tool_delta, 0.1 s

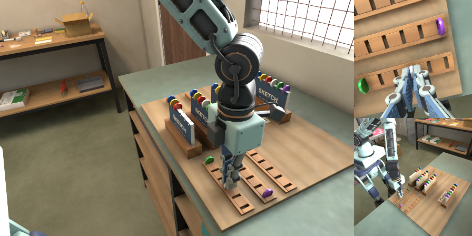R 90 413 349, 0 100 0, 41 0 -91, 4. Base. Camera 457, -4 56 83, 100 7 0

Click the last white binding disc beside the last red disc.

R500499481500500500496 B500500500
